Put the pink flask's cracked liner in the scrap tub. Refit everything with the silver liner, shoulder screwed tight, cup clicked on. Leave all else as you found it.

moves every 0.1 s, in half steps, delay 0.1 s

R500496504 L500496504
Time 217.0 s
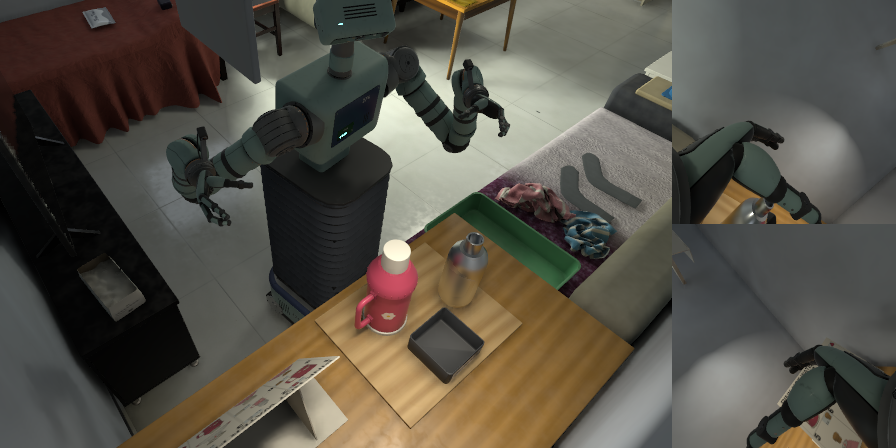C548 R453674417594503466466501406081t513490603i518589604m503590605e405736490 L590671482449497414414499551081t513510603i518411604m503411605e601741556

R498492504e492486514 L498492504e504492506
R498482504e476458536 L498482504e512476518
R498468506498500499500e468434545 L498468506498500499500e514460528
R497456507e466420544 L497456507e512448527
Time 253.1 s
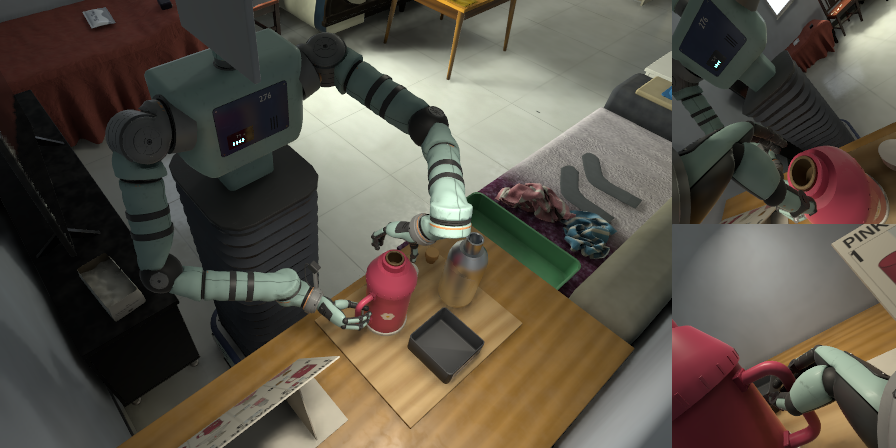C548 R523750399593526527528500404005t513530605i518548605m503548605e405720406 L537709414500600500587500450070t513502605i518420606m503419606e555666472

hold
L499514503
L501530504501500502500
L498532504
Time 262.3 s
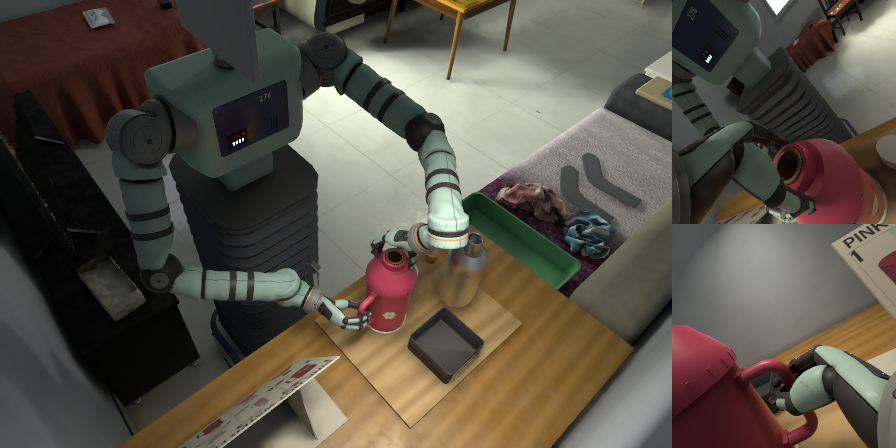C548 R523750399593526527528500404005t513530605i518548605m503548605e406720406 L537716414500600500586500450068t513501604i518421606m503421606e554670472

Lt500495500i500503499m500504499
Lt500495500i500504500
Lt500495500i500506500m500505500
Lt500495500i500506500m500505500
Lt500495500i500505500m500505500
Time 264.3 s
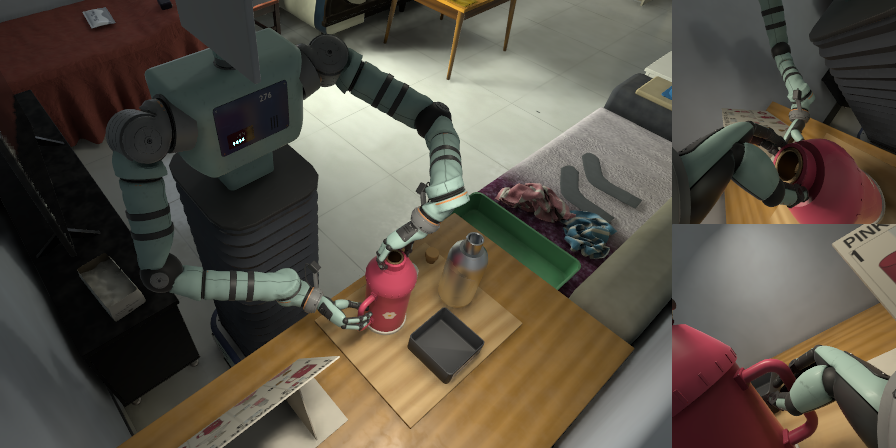C548 R523750399593526527528500404006t513530605i517549606m503548605e406720406 L538716415501600501577499564048t511490605i519430605m503430605e564679500

L498498501499394498500e508500543
L496498501499394498500t506469492
Ri500498500 L496498501500394500500
L497498499500396500500
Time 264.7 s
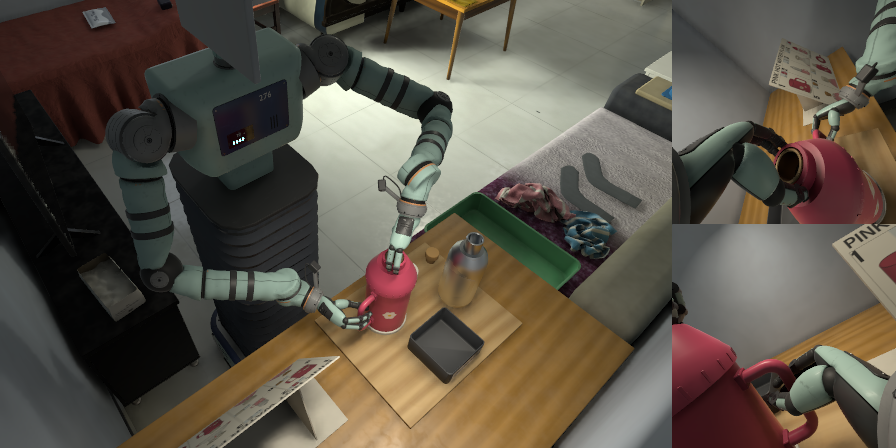C548 R523750399593526527528500404006t513530605i517549605m503548605e406720406 L537716415500600501507499600048t512490605i519430605m503431605e565679506

L497498499499394498500e481522452
L497498499501394497500
Ri501498499 L496498498502400496500
L496498498502410496500
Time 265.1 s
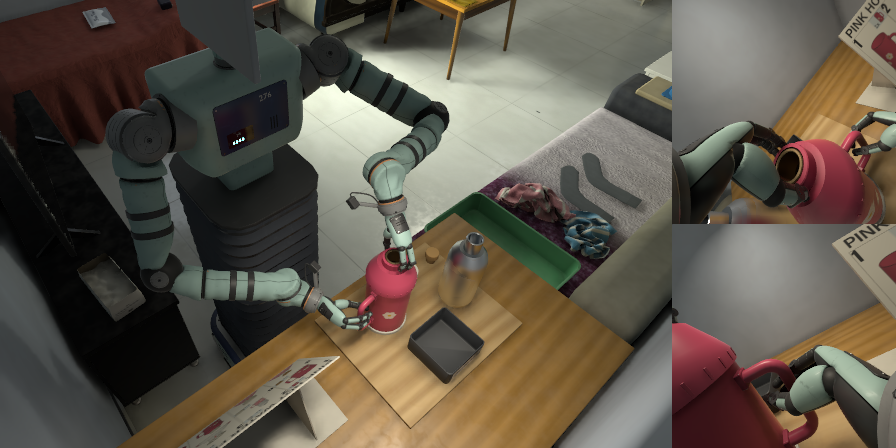C548 R523750399593526527528500404005t513530605i517548606m503548605e406720406 L538716415499600500433499574048t512491604i519430605m503431605e561682493

L497498499501430497500
L497498499502452499500
L498498501503470498500
Ri499499500
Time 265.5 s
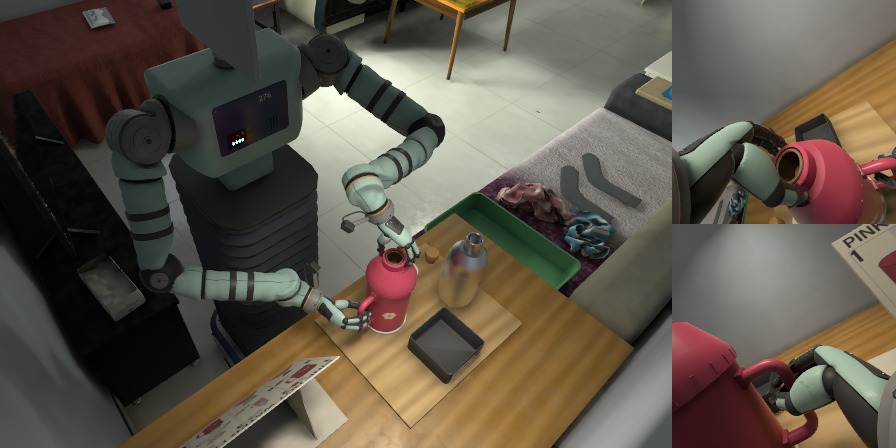C548 R523750399593526527528500404005t513530605i518548605m503548605e406720406 L537716414499600499406500535048t512491604i519430605m503431605e558679484

L498498501
Lt507469492i498521496
Lt507470493i498520497m500510498
Ri500499499 Lt503485498i499510499m500505499
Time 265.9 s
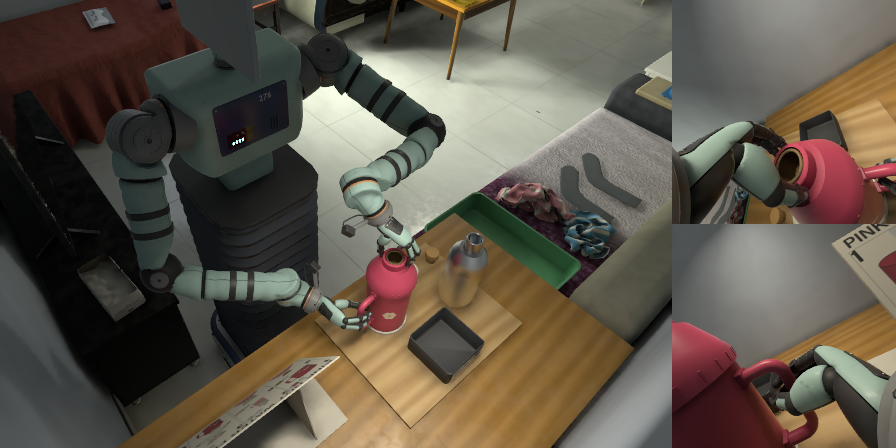C548 R523750399593526527528500404005t513530605i518548606m503548605e406720406 L537716415500600500405500533048t513491604i519430605m503431605e558679483

Lt499500500i501500500m501500500
Lt499501500i501499500m500499500
Lt499501500i500498500m500498500
Ri500501501 Lt500501500i500498500m500498500
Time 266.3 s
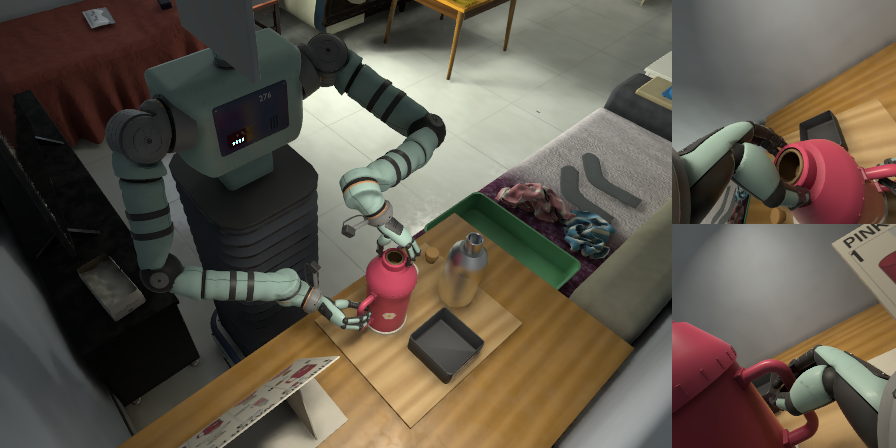C548 R523750399593526527528500404005t513530605i518547605m503548605e406720406 L537716415500600500405500533052t512493604i519428605m503430605e558679483

Lt500502500i500497500m500496500
Lt500508500i500492500m501490500
Li499493500
Lt501505500i499497500m500496500
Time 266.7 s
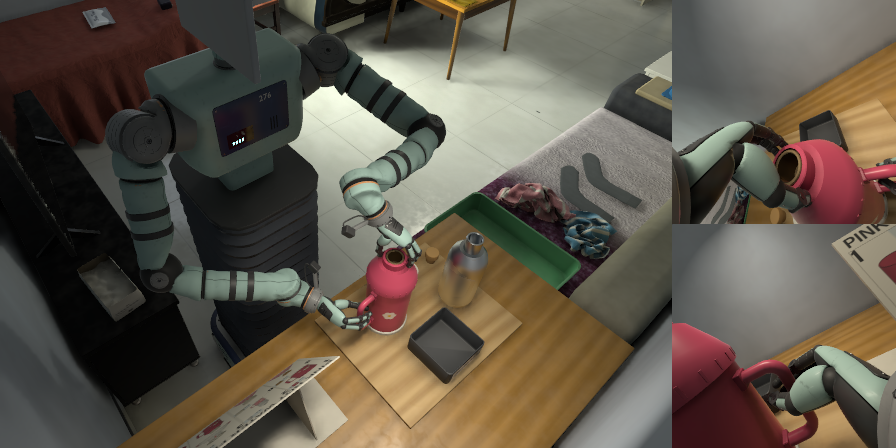C548 R523750399593526527528500404005t513530605i518548606m503548605e406720406 L537716414500600500405500532064t512498605i519422605m503422605e558679483

Lt501501500
L498496501500510500500m500501500
L498498501500524500500
L498498504500544500500
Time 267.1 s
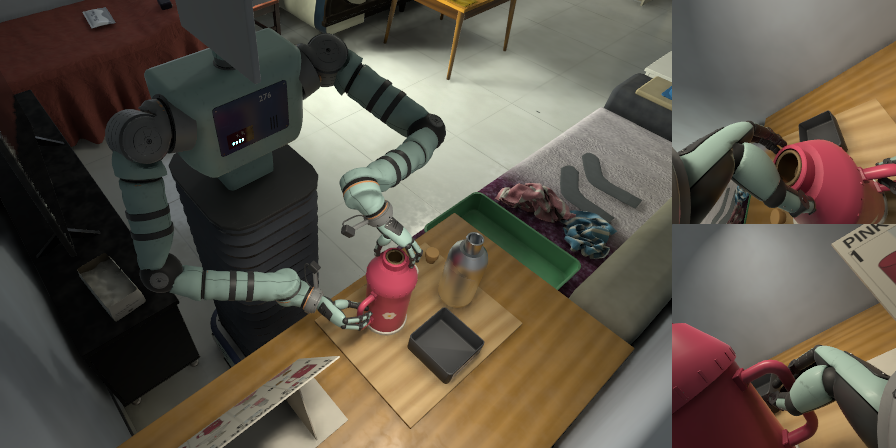C548 R523750399593526527528500404005t513530605i518548606m503548605e406720406 L537716414500600501407500538068t513501604i518421605m503420605e558681485

L498498504498566501500
L499498503499584503500
L499496503500598500500
L499496503498604501500
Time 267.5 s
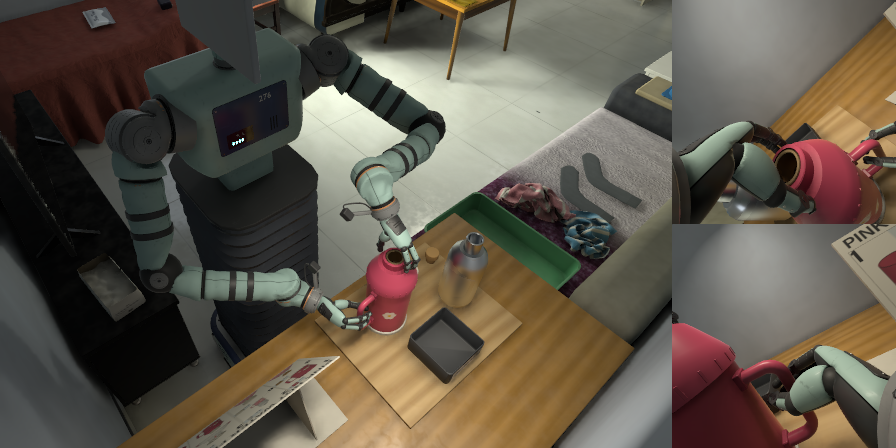C548 R523750399593526527528500404005t513530605i518548606m503548605e406720406 L537716414500600501441499581068t513501604i518421605m503420605e562683498

L498498501499606503500
L498498501499606503500
L500496500498606504500
L500496500498604504500
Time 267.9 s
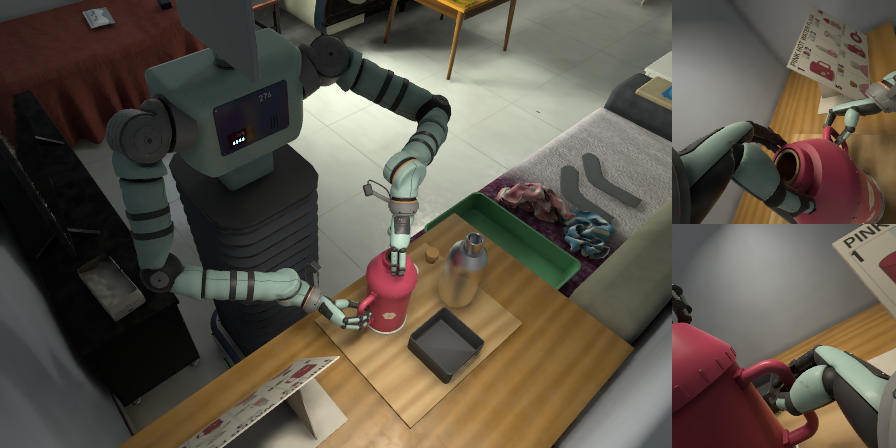C548 R523750399593526527528500404005t513530605i518548606m503548605e406720406 L537716415501600502518498598068t513501604i518421605m503420605e565679506

L499494498499604503500
L497496499499606503500e486500441
L496496501499606503500
L496496501501606502500
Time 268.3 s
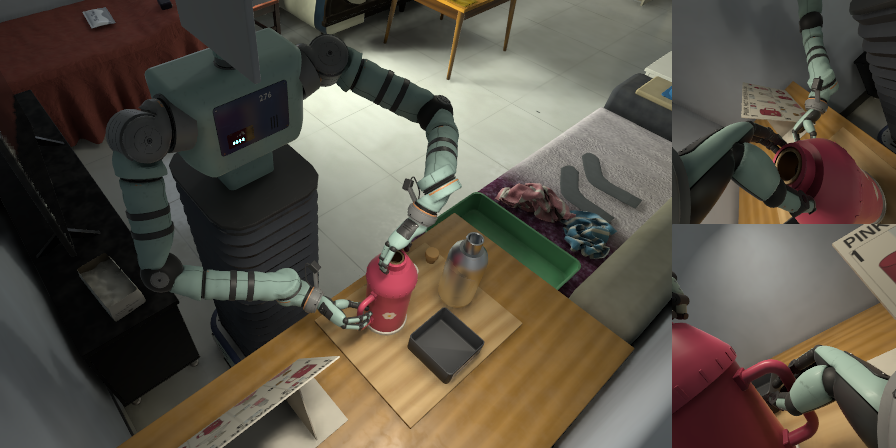C548 R523750399593526527528500404005t513530605i518548606m503548605e406720406 L538716415500600500584500555068t513501604i518421605m503420605e563678495

L496496501503606501500
L496494501502600499500
L496494501500590500500
L496496501502570499500
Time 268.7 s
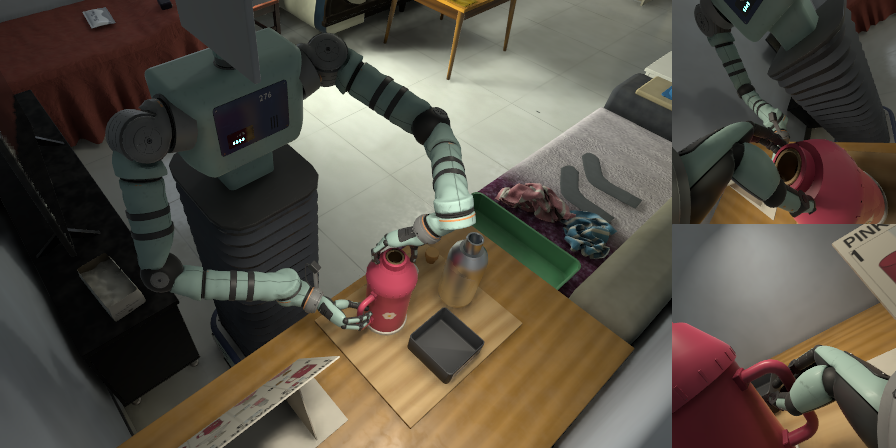C548 R523750399593526527528500404005t513530605i518548606m503548605e406720406 L538716414500600499598500480068t513501604i518421605m503420605e557672477

L497496502502550499500
L499496503502530499500
L499496503
hold
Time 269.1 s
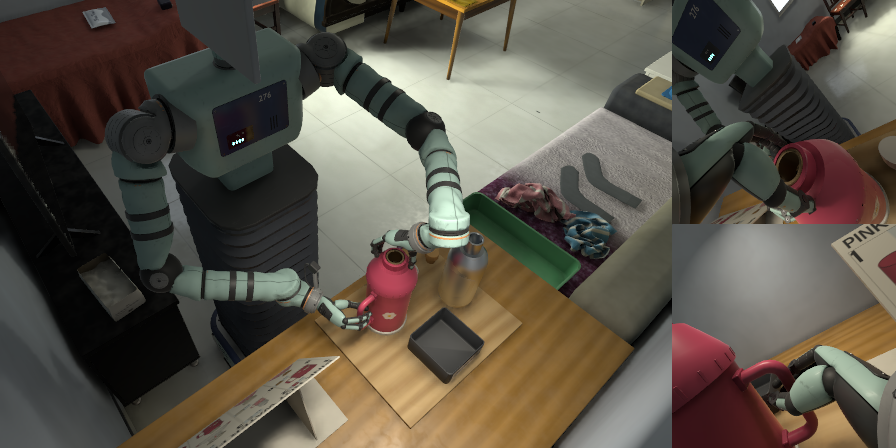C548 R522750399593526527528500404005t513530605i518548606m503548605e406720406 L537716414500600500586501450068t513501604i518421605m503420605e554670472

L498496501500500500500
hold
Lt500499500
Lt500495500i500505500m500505500
hold
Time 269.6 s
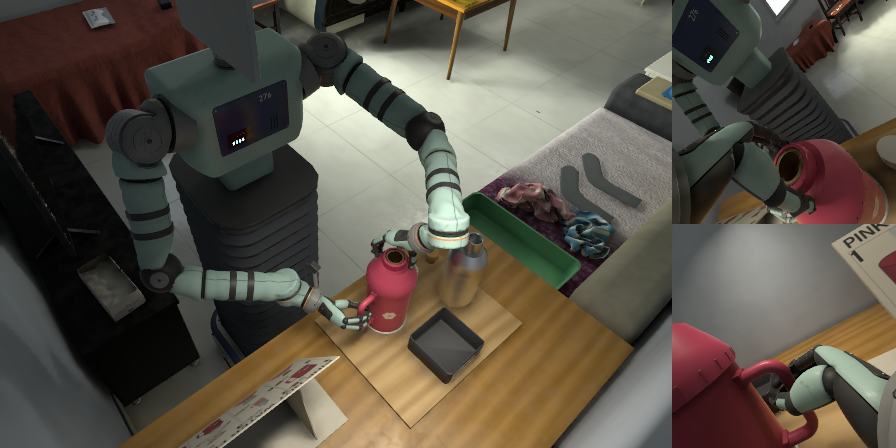C548 R523750399593526527528500404005t513530605i518548606m503548605e406720406 L537716414500600500586501450067t513500604i518421605m503421605e554669471

Lt500495500i500505500m500505500
Lt500495500i500505500m500505500
Lt500495500i500505500m500505500
Lt500495500i500505500m500505500
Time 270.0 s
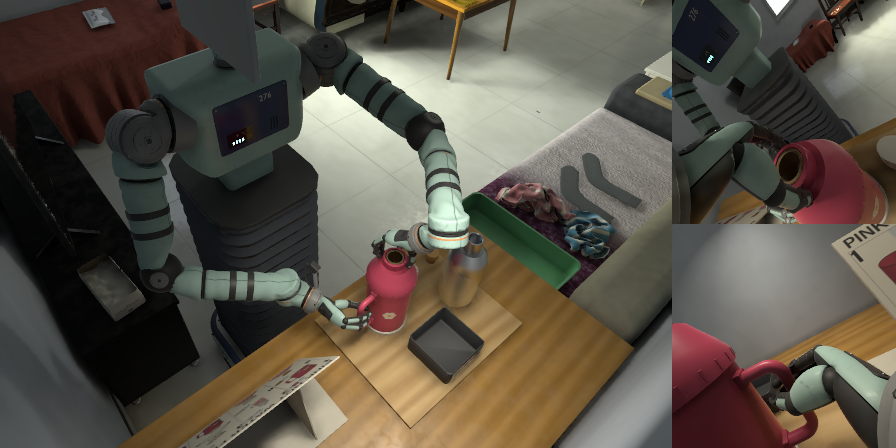C548 R523750399593526527528500404005t513530605i518548606m503548605e406720406 L537716414500600500586501450054t513494604i518428605m503428605e554669471

Lt500501500i500499500m500505500
Lt500499500i499500500m500501500
Lt500487499i499508499m500503499
L499498503t501475497i500516499m500507499
Lt502468494i500520497m500510498
hold
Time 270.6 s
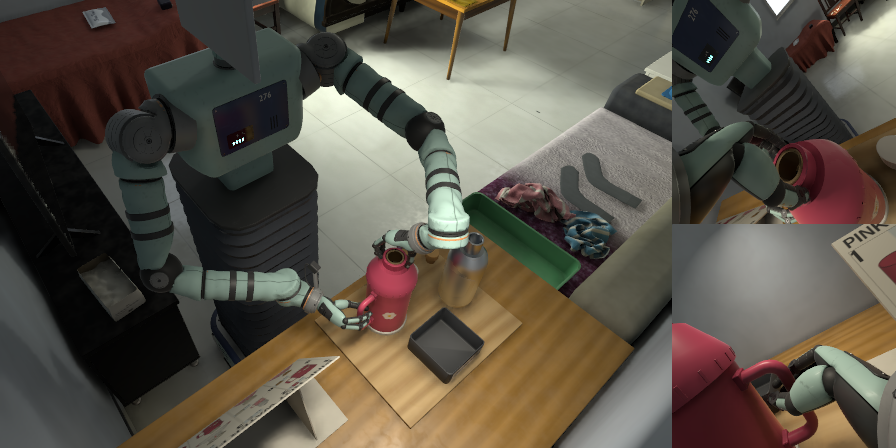C548 R523750399593526527528500404005t513530605i518548606m503548605e406720406 L537716414500600500586501450048t512491605i518430605m503431605e554670472

L498496504500490500500t503469493i499521497m500512498
L498496504500476500500t504469493
L498498501500456500500
L498498501500434500500
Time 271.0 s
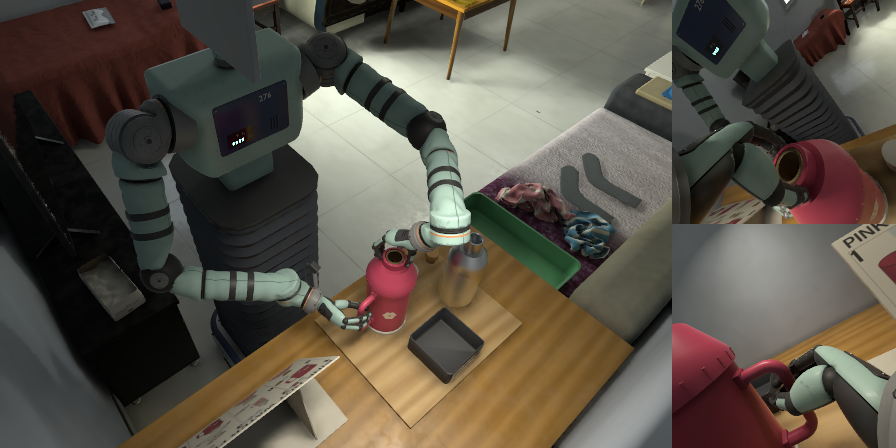C548 R523750399593526527528500404005t513530605i518548606m503548605e406720406 L537716414500600501594500467048t512491605i518430605m503431605e556671475

L499496503499416498500
L499498503499402498500
L499498503500396500500
Ri500499499 L499498503500394500500e521522583
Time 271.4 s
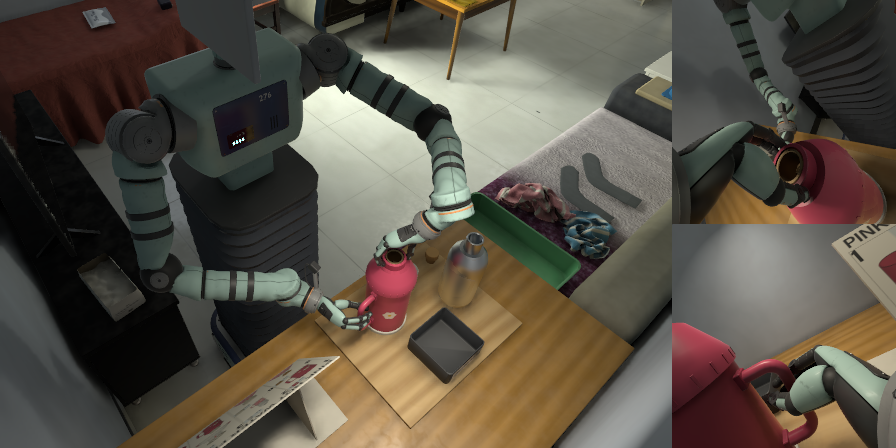C548 R523750399593526527528500404006t513530605i518549606m503548605e406720406 L537716414501600501593499537048t512491605i518430605m503431605e563676492

L498498501500394500500
L498498501497394499500
L497498502499394498500e510498542
L497498502500394500500
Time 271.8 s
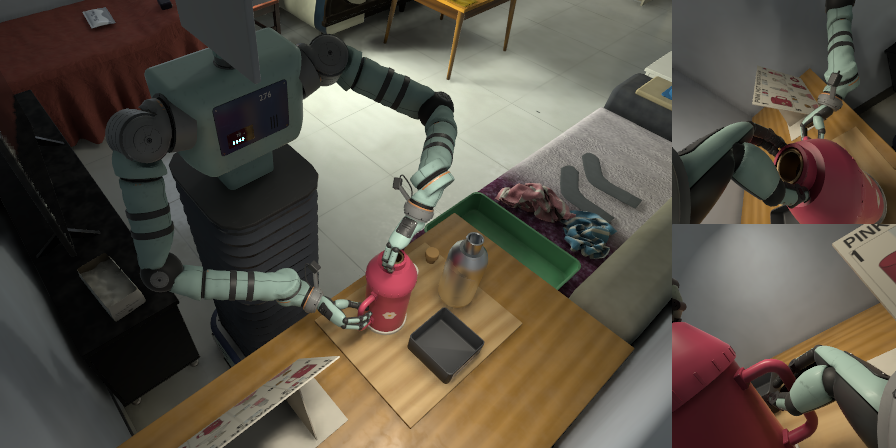C548 R523750399593526527528500404005t513530605i518548605m503548605e406720406 L538715415500600501537499593048t512491605i518430605m503432605e566677505

L496498501499394498500
L497498499499394498500
L497498499499394498500
L497498499502394499500
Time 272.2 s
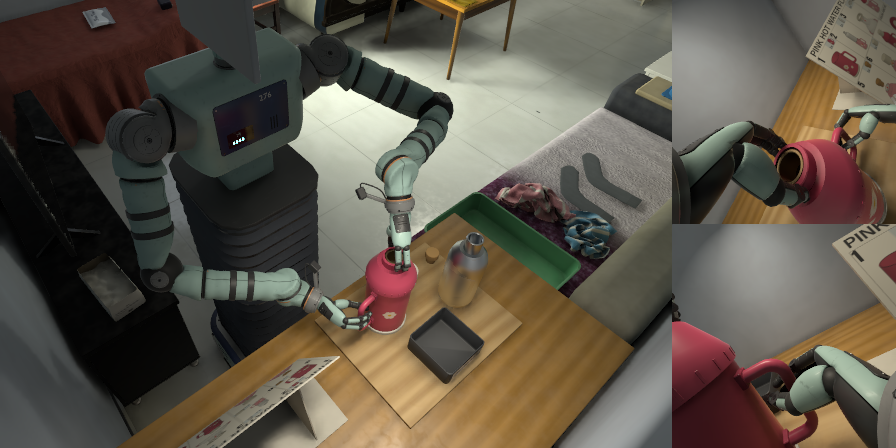C548 R523750399593526527528500404006t513530605i518548605m503548605e406720406 L537715415499600500458500591048t512491605i518430605m503432605e564678501

L498498497502400499500
L498498497502410496500t505468492i499521496
Ri500499500 L497498499502430496500
L497498499501450497500e484488455
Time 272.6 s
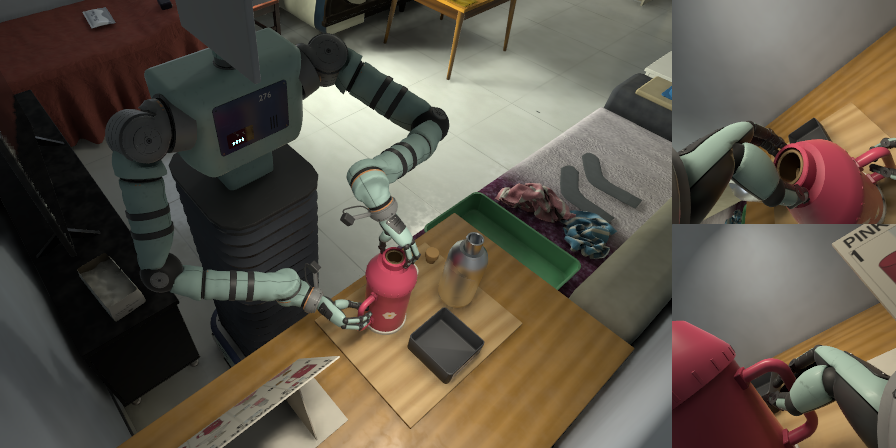C548 R523750399593526527528500404006t513530605i518549605m503548605e406720406 L537715415499600499411500545048t512492605i518431605m503432605e560678486

L498498501502470499500
L498498501502488499500
Ri500498500
hold
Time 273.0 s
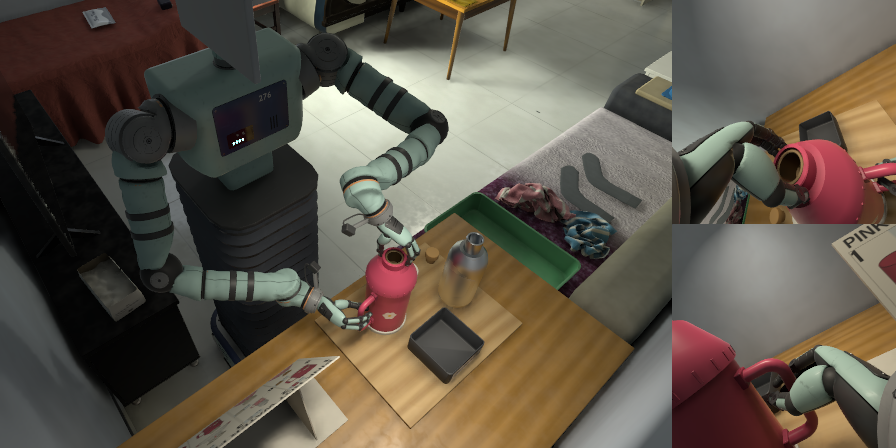C548 R523750399593526527528500404006t513530605i518549605m503548605e406720406 L537715415500600499405500532048t512492605i518431605m503432605e559676483

L500498500502500499500t506470494i499519497m501510498
Lt503485498i499509499m501505499
Ri500498500 Lt499500500i500499500m499500500
Lt499501500m500499500
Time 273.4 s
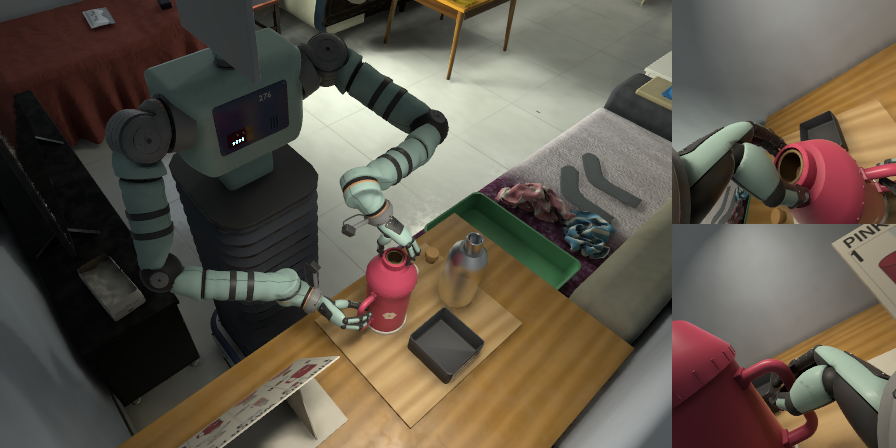C548 R523750399593526527528500404005t513530605i518548606m503548605e406720406 L538715414500600500405500533050t512493604i518430605m503431605e559676483

Ri500498499 Lt500501500i500499500m500498500
Lt501501500i500498500m500498500
Lt501502500i500497500m500497500
Ri500501500 Lt502508500i500491500m500492500
Lm501492500
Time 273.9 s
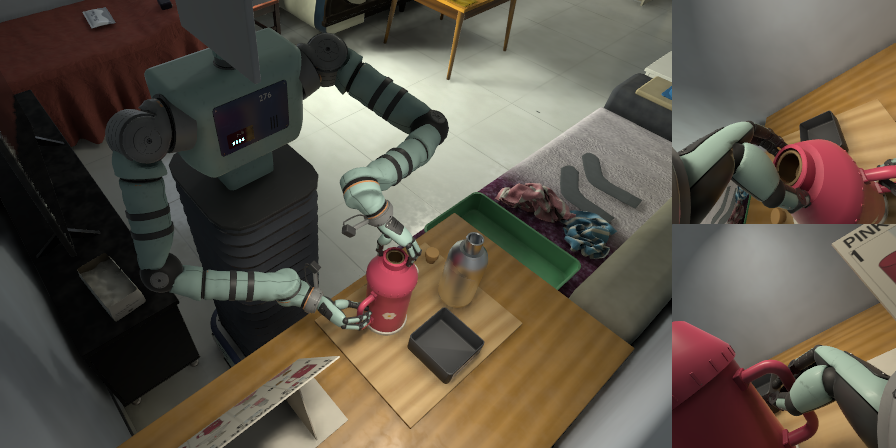C548 R523750399593526527528500404004t513530605i518546605m503548605e406720406 L538715414500600500405500532056t511496604i518426605m503428605e559676483

Ri500502501 Lt501504500i500496500
hold
L497498502500510500500t500499500i500501500
L497498502500524500500
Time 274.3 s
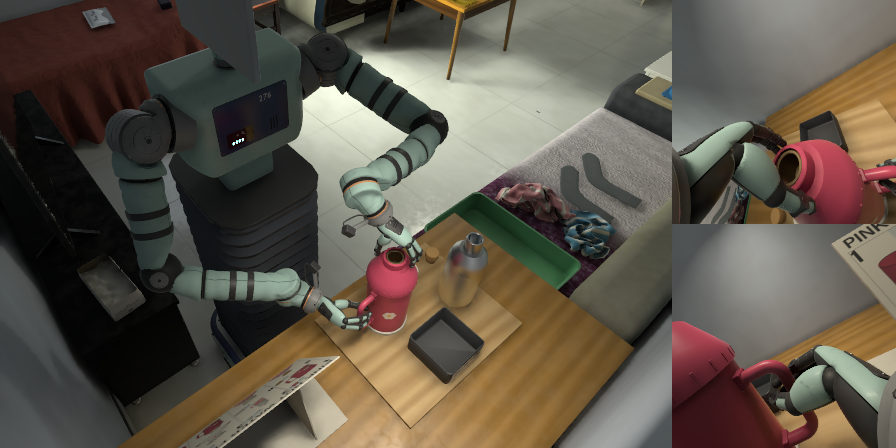C548 R523750399593526527528500404006t513530605i518548606m503548605e406720406 L537715414500600500406500534068t513501604i518420605m504421605e559677483

L499496503500544500500
L499498503501566502500
L498498504499584503500
L499498503498598501500
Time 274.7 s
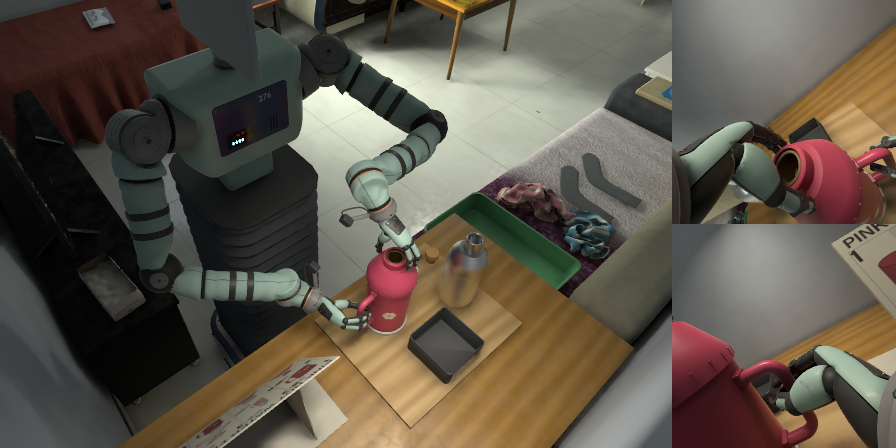C548 R522750399593526527528500404006t513530605i518548606m503548605e406720406 L537715414500600502427499568067t513501604i518421605m504421605e562681494

L499496503498604501500
L498496501498606501500
L498496501498606501500
L500496500498606504500
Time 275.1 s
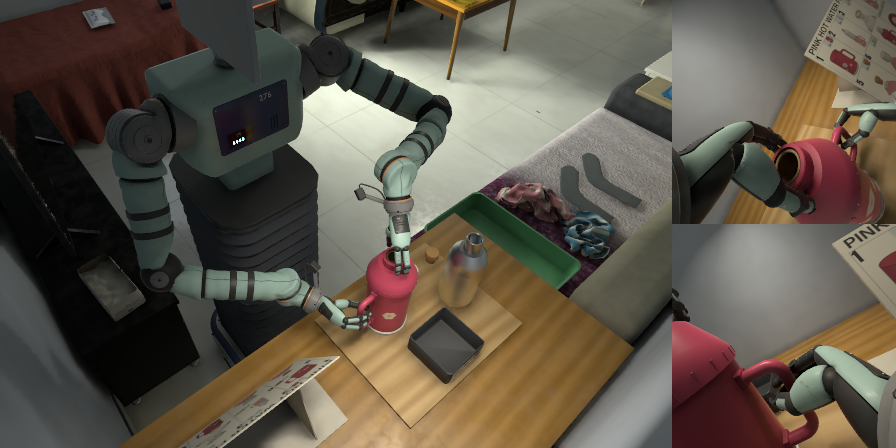C548 R523750399593526527528500404006t513530605i518548606m503548605e406720406 L537716415501600502497498600067t513501604i518421605m504421605e566678506

L499496498498606504500e498498487
L499496498499604503500
L497496499501604502500
L496496501501606502500
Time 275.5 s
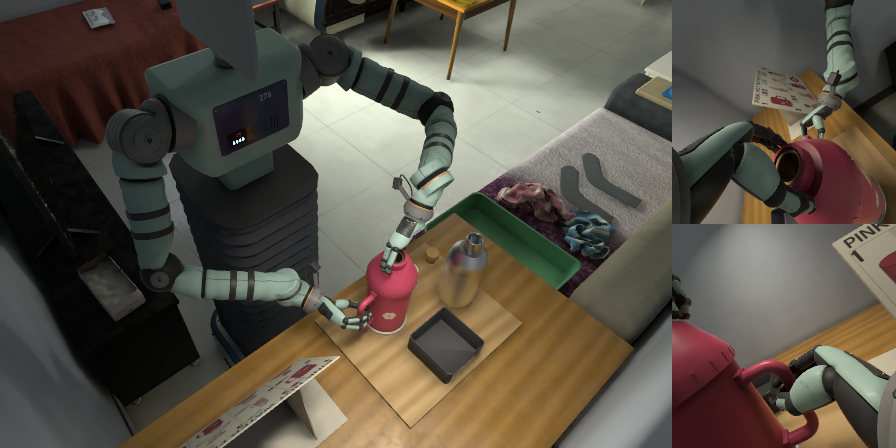C548 R523750399593526527528500404006t513530605i518548606m503548605e406720406 L538716415501600501570499571067t513501604i518421605m504421605e564677499

L496496501501606502500
L496496501501606502500
L496494501501600502500
L496494501502588499500
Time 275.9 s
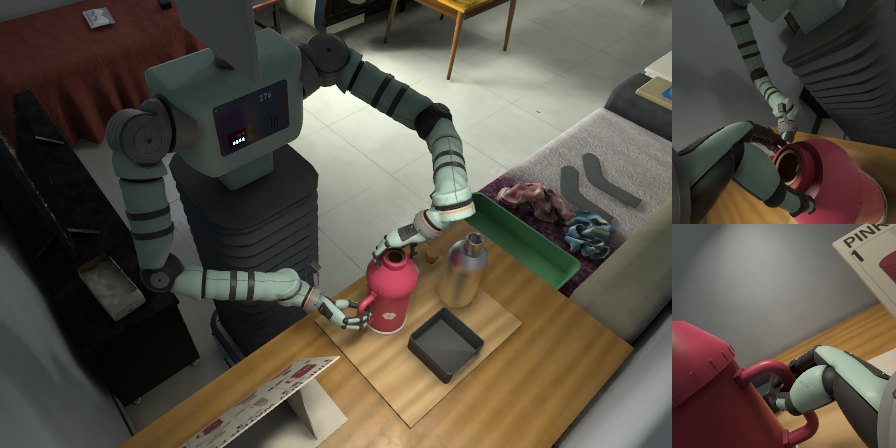C548 R523750399593526527528500404006t513530605i518548606m503548605e406720406 L538716415500600500600500498067t513501604i518421605m504421605e559673481

L497496502502570499500
L498496501502550499500
L498496501501530497500
L499496503501512497500
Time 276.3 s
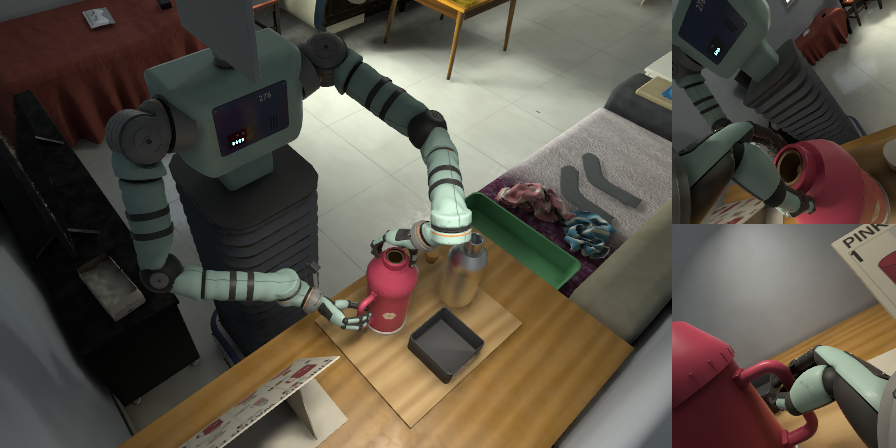C548 R522750399593526527528500404006t513530605i518548606m503548605e406720406 L537715414499600500588501452067t513501604i518421605m504421605e554669472

hold
L498498504500500500500
hold
L498496501
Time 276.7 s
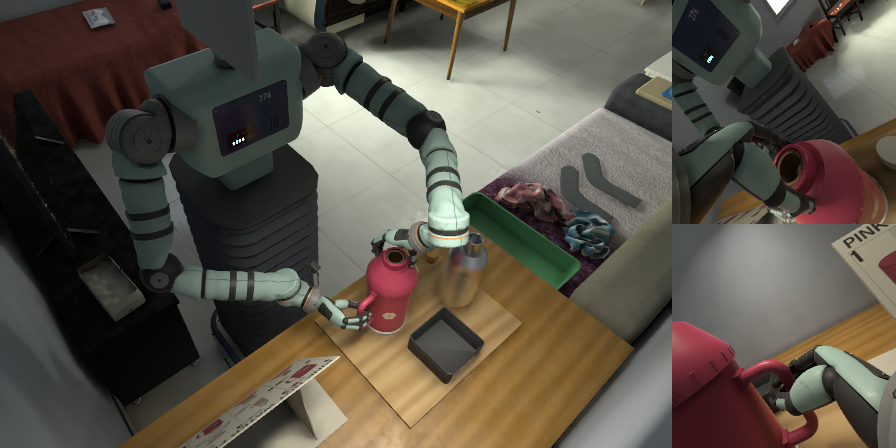C548 R523750399593526527528500404006t513530605i518548606m503548605e406720406 L537715415500600500586500450067t513501604i518421605m504421605e554669472

Lt500495500i500505500m500505500
hold
Lt500495500i500504500m500505500
Lt500495500i500504500m500505500
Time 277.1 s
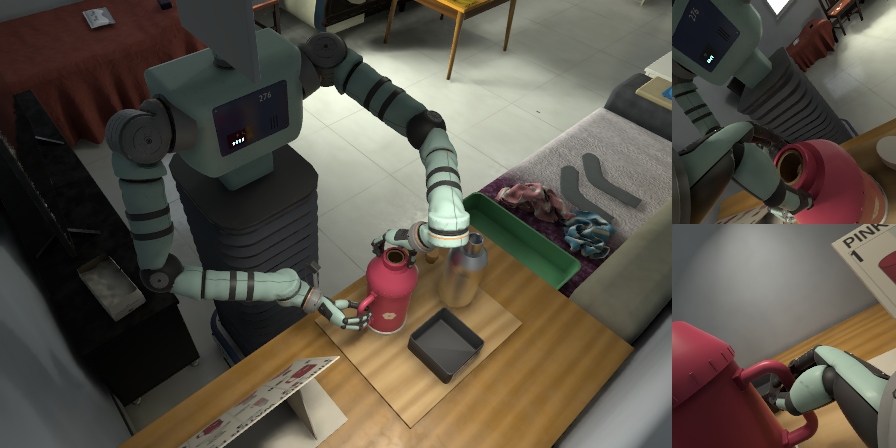C548 R523750399593526527528500404006t513530605i518548606m503548605e406720406 L537715414500600500587500450058t513496604i518426605m504425605e554669472

Lt500495500i500505500m500505500
Lt500495500m500505500
Lt500501500i500505500m500505500
Lt500499500i500501500m500501500
Lt501487499i500508499m500503499
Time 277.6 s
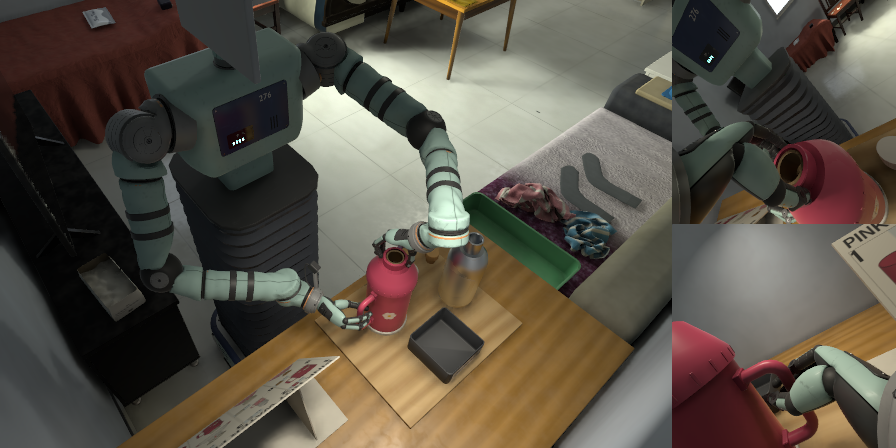C548 R522750399593526527528500404006t513530605i518548606m503548605e406720406 L537715414500600500587500450051t513494604i518430605m504431606e554669472

Lt502474496i499514498m500507498
Lt502468493i499519497m500510498
hold
L497498502500490500500t503469493i499521496m500512498
L497496502500476500500
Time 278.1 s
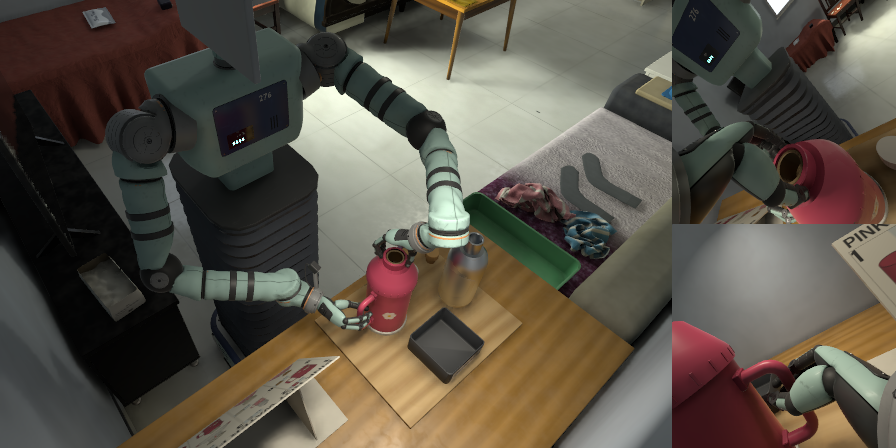C548 R523750399593526527528500404006t513530605i518549606m503548605e406720406 L537715414500600500588500453047t512491604i518431605m503431605e554669472

L498496504500454500500
Ri500499499 L499498503500432500500
L499498503500416500500
L499498503500404500500
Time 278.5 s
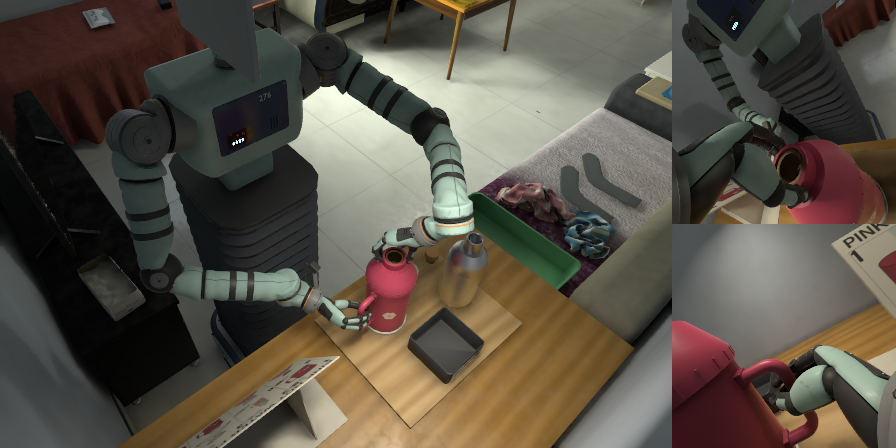C548 R523750399593526527528500404005t513530605i518548605m503548605e406720406 L537715414500600501600500499047t512491604i518431605m503432605e560673483

L499498503500396500500e526528584
L499498503500394500500
L501498502499392498500
L499498503499392498500
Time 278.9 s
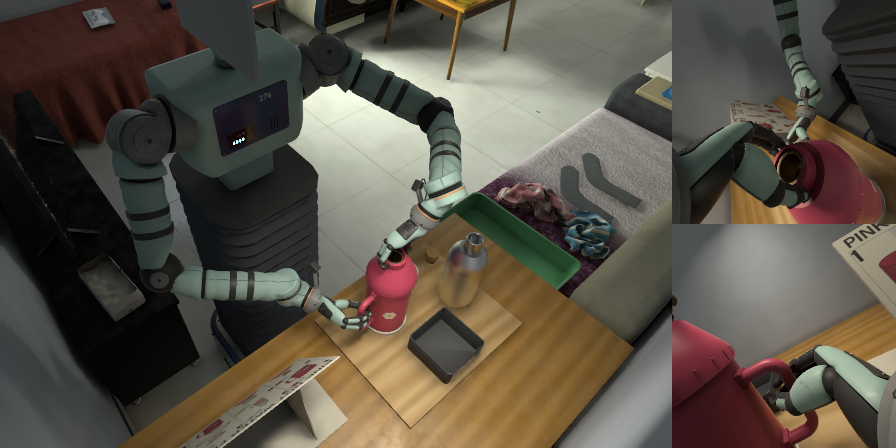C548 R523750399593526527528500404005t513530605i518548605m503548605e406720406 L537715414501600501570499572047t512491604i518431605m503432605e565676500

L498498501497394499500e510498542
L498498501498396501500
L497498502500394500500
L497498499501394497500e490512471
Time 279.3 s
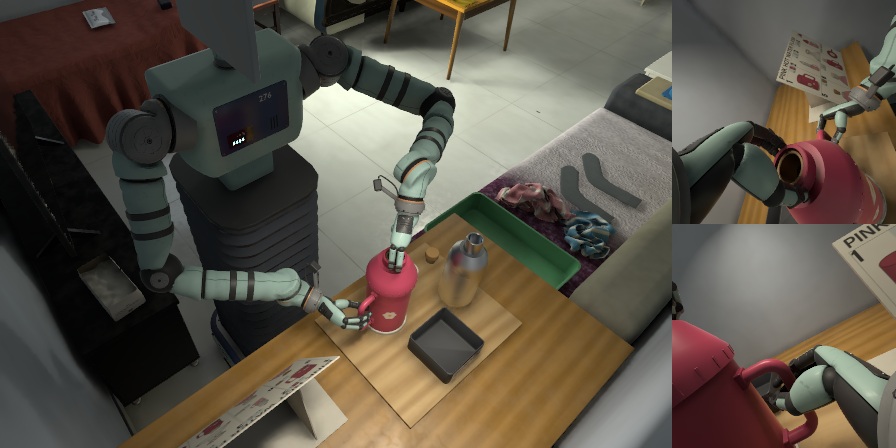C548 R523750399593526527528500404005t513530605i518548605m503548605e406720406 L537715415499600501497499600047t511491604i518431605m503432605e566675505

Ri500499500 L497498499499394498500
L497498499499392498500
L497496499501398497500
L499496498502410496500
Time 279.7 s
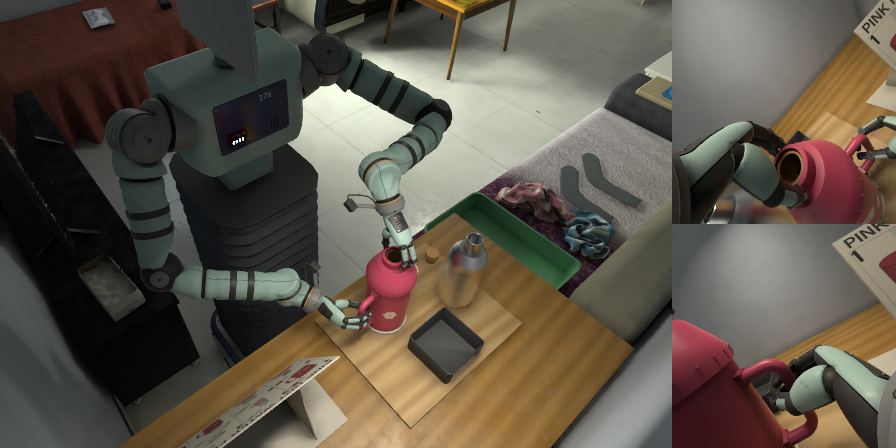C548 R523750399593526527528500404006t513530605i518548605m503548605e406720406 L537715415499600500426499567047t512491604i518431605m503432605e562678493

L497496499502430496500
L497494499501450497500
L498494501501470497500
L499494503502488499500
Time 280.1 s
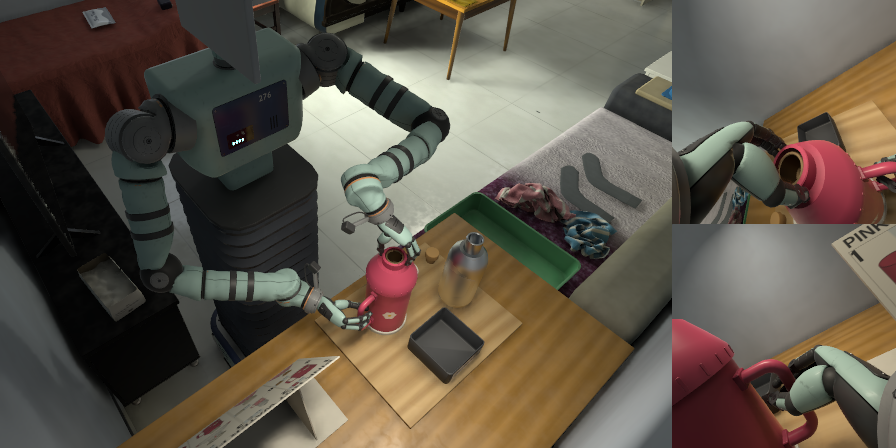C548 R523750399593526527528500404005t513530605i518548605m503548605e406720406 L537714414500600500405500532047t512491605i517431605m503432605e559674482

hold
Ri499499500 L498496501
hold
hold
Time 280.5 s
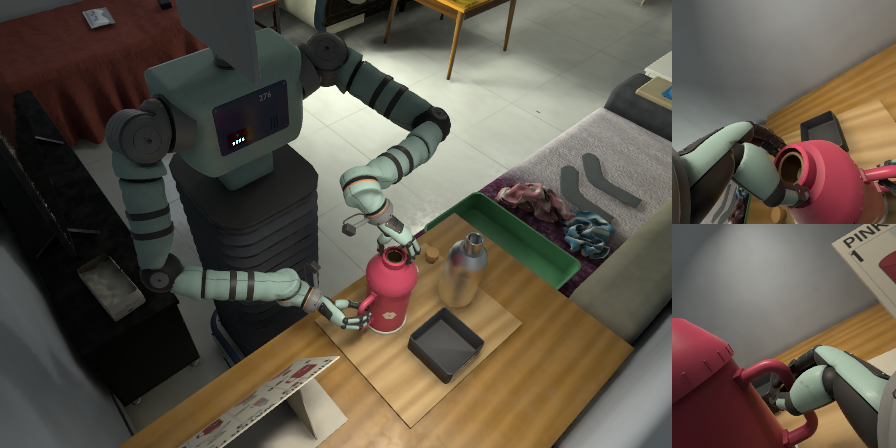C548 R523750399593526527528500404005t513530605i517548605m503548605e406720406 L537714414500600500405500531047t513491605i517431605m503432605e559673482

L498480501
L498458501e510456493
Ri501500500 L498434501e518410490
L498412504500502500500e512392489
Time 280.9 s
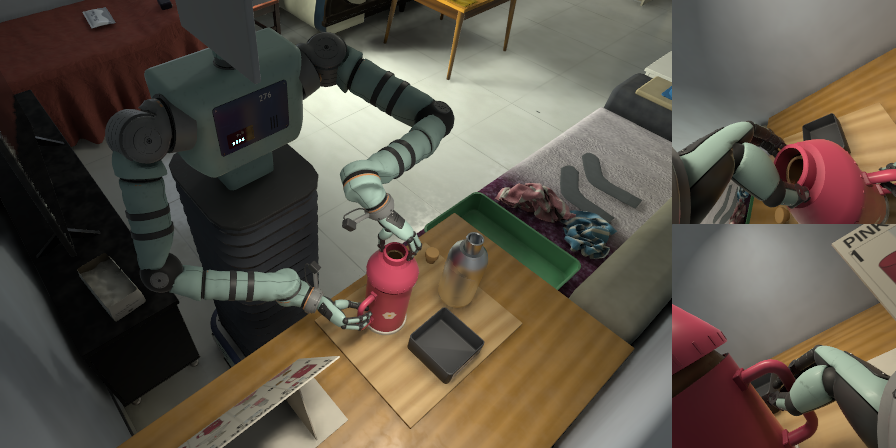C548 R523750399593526527528500404005t513530605i517548605m503548605e406720406 L537706414500600500405500532047t513491605i517431605m503432605e561662480

L501398504e509388499
L506396508e507398510
L529422528
L557450551500502500500
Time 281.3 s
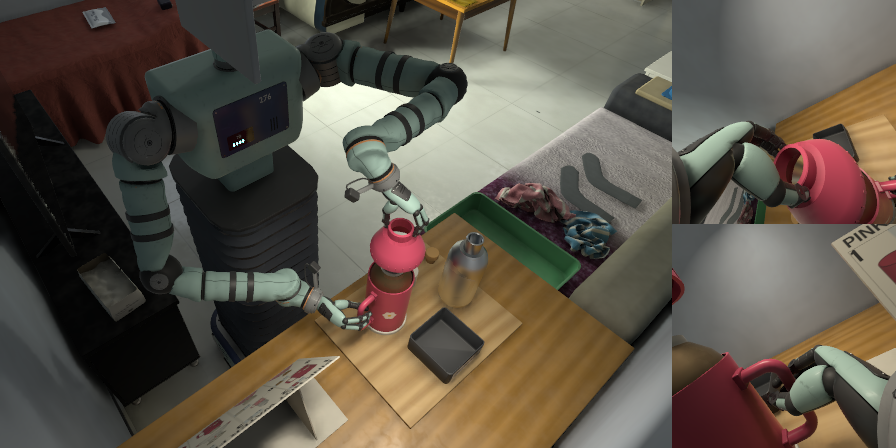C548 R522750399593526527528500404005t513530605i518548606m503548605e405721405 L540687417500600500405500532047t513491605i517431605m503432605e564642484

L572480565
Re503498501 L578502570e529528594
L579512569502502499500t501468492e522536599
L578514567e515528602
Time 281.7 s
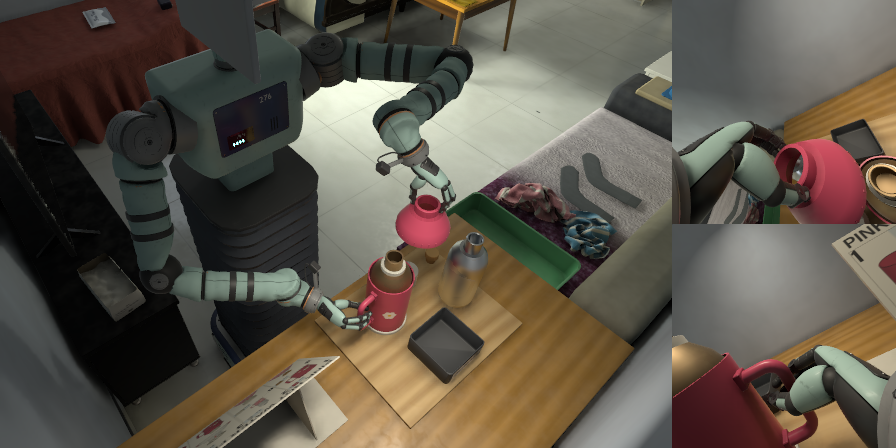C548 R523750399593526527528500404005t513530605i518548606m503548605e406720406 L558686432500600500406500534047t513491605i517431605m503432605e570647506

L576512567e506526596
L573512566e499524593
L576512567500502500500e490510592
L576512567e485496591
